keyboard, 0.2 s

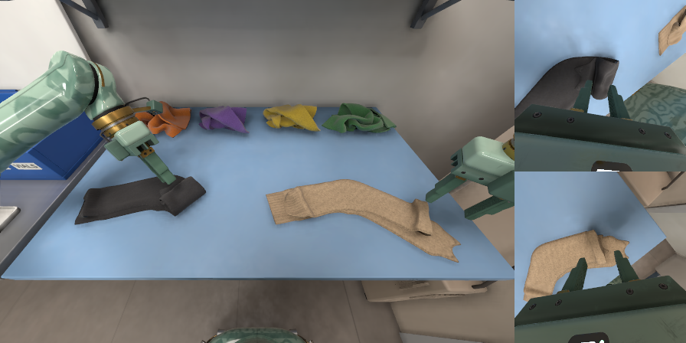R 363 282 159, 0 100 1, 82 0 -58, 50. L -207 306 240, 42 86 -29, 69 -51 -51, 30. Base. Head 0 50. Camera 1167, 0 77 64, 100 0 0

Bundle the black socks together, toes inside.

L> d4 r4 s4 i4 q1 j5 z3
